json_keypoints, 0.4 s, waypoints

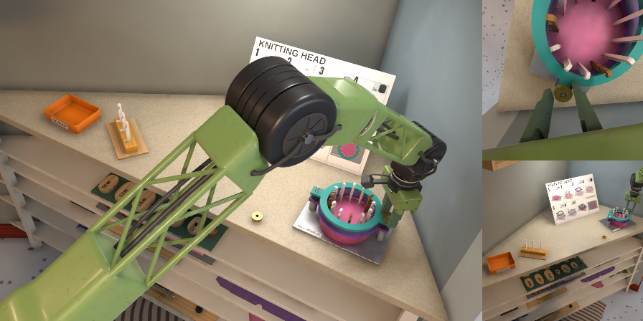R 979 -275 85, 0 0 -100, 62 79 0, 34. Camera 143 -464 1004, 56 45 -70, 66 -75 5
{"arm": {"points": [979.1, -274.3, 204.9, 962.8, -295.9, 84.9, 996.0, -253.4, 84.9]}}

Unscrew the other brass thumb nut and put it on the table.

{"arm": {"points": [979.6, -273.9, 204.5, 953.5, -281.1, 84.6, 1005.8, -267.5, 84.5]}}
